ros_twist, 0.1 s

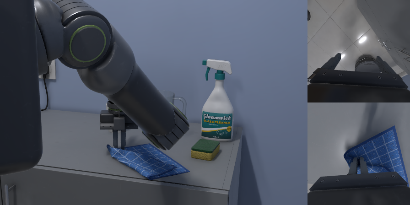R 486 -496 14, 0 0 -100, -41 -91 0, 8. L 641 234 54, 0 0 -100, 0 -100 0, 110. Camera -566 -14 461, 84 -48 -25, -49 -87 1

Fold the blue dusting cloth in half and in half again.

right_twist: {linear: {x: 0.006, y: 0.013, z: 0.000}, angular: {x: 0.01, y: 0.00, z: -0.02}}
right_gripper: {position: 0.005}
left_twist: {linear: {x: 0.000, y: 0.000, z: 0.000}, angular: {x: 0.00, y: 0.00, z: 0.00}}
left_gripper: {position: 0.110}
